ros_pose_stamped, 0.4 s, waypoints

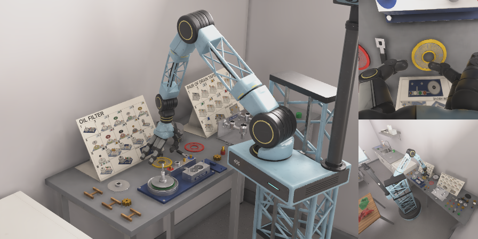R 149 -617 41, 0 0 -100, 98 17 0, 46, tips 0 -36 157, 30 125 157, 0 34 161, -30 125 157. Base. Camera 1288 1243 1209, -50 -76 -41, -84 54 1
pose: {position: {x: 0.1490, y: -0.6172, z: 0.0406}, orientation: {x: 0.642, y: 0.766, z: -0.001, w: 0.002}}
gripper: {position: 0.0462}
thumb: {thumb_x: 0.0000, thumb_y: -0.0357, thumb_z: 0.1575}
index: {index_x: 0.0303, index_y: 0.1247, index_z: 0.1570}
middle: {middle_x: 0.0000, middle_y: 0.0337, middle_z: 0.1605}
ring: {ring_x: -0.0303, ring_y: 0.1245, ring_z: 0.1572}
base: {forward: 0.0000, left: 0.0000, turn_left: 0.000}

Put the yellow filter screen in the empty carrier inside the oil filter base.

pose: {position: {x: 0.1476, y: -0.6169, z: 0.0041}, orientation: {x: 0.642, y: 0.766, z: 0.003, w: 0.001}}
gripper: {position: 0.0469}
thumb: {thumb_x: 0.0000, thumb_y: -0.0361, thumb_z: 0.1576}
index: {index_x: 0.0303, index_y: 0.1247, index_z: 0.1571}
middle: {middle_x: 0.0000, middle_y: 0.0338, middle_z: 0.1604}
ring: {ring_x: -0.0303, ring_y: 0.1237, ring_z: 0.1578}
base: {forward: 0.0001, left: 0.0000, turn_left: 0.000}
